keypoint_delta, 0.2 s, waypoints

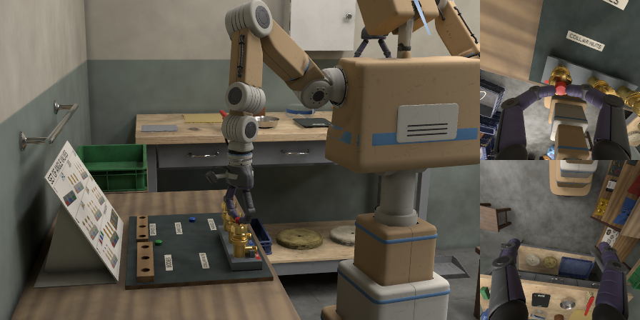R 468 157 2114, 0 100 0, -95 0 -30, 126, tips 0 -74 146, 0 74 147. L 2 484 1386, 0 100 0, -50 0 87, 13, tips 0 16 130, 0 -13 130. Base. Camera 609, 0 23 97, 100 -1 0

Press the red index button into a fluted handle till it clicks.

R500500501499501499499500499 L500504501506501488493500511t500485491i500524483 B500500500
